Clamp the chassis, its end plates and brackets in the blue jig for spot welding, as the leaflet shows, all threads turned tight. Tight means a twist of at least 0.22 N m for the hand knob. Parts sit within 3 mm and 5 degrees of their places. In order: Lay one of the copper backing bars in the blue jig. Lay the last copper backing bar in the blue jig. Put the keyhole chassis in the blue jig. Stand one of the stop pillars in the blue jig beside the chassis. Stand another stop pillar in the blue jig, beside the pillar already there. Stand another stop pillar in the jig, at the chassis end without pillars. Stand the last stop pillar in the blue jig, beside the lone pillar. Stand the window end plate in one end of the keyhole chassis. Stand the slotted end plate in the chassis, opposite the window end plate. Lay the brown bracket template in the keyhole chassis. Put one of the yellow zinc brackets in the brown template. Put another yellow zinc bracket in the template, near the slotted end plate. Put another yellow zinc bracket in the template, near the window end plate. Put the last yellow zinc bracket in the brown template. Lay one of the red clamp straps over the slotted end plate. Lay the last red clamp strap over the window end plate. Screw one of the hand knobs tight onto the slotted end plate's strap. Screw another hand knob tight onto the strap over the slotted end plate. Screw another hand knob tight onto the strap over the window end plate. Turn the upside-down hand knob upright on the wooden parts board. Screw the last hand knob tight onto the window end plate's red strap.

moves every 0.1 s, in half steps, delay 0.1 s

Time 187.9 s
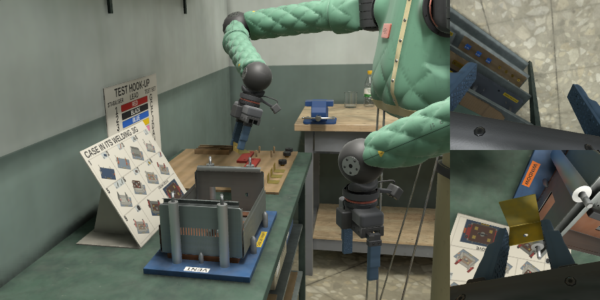C515 R505595628469595491538503408039e513508755 L564625491500600500518500402110e651505426

R452480385499460502500e450480400
R452508385499458502500
R452528383498458504500
R454542386498458504500e465526395
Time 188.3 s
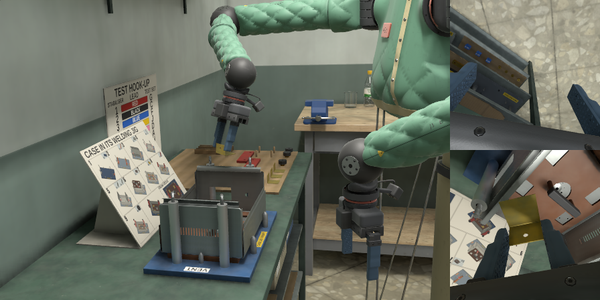C515 R492591601472594481567505426039e502503735 L564625491500600500518500402110e650504426

R456546391498460504500e470526398
R456550391498460504500e474524395
R456554391498460504500e478528395
R456554391497460503500e483532393
